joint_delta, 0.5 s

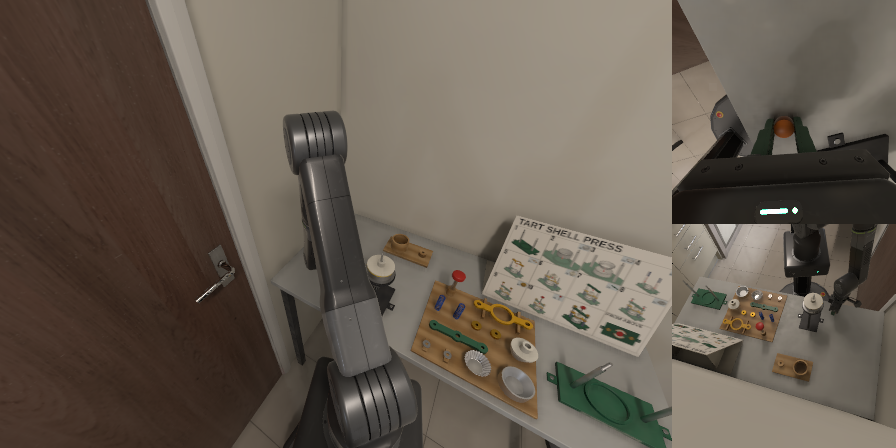R joints -32 51 111 0 18 -28, 404 136 15, 0 0 -100, 87 -50 0, 26. Torso joints 508. Base. Camera -86 21 760, 75 18 -63, 24 -97 0

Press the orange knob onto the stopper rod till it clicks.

R506339501501660492474 B500500500
